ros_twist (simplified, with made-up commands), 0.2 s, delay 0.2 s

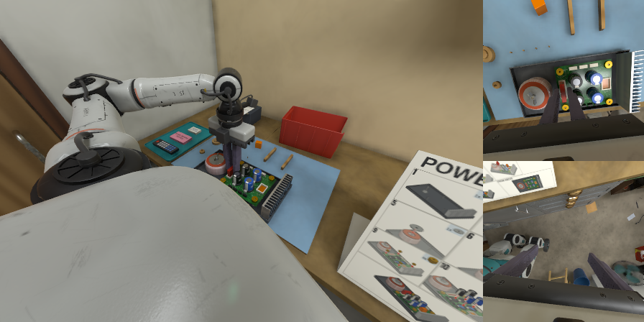R 275 -416 217, 0 0 -100, 0 -100 0, 128. L 298 413 65, 0 0 -100, 36 -93 0, 20. Base. Head 58 42. Camera 115 71 440, 40 63 -67, 84 -54 0

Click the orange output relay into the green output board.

right_twist: {linear: {x: 0.000, y: 0.000, z: 0.000}, angular: {x: 0.00, y: 0.00, z: 0.00}}
right_gripper: {position: 0.128}
left_twist: {linear: {x: 0.114, y: 0.060, z: 0.056}, angular: {x: 0.00, y: -0.02, z: 0.17}}
left_gripper: {position: 0.032}
cmd_vel: {linear: {x: 0.000, y: 0.000}, angular: {z: 0.00}}
head: {pan: 0.00, tilt: 0.00}
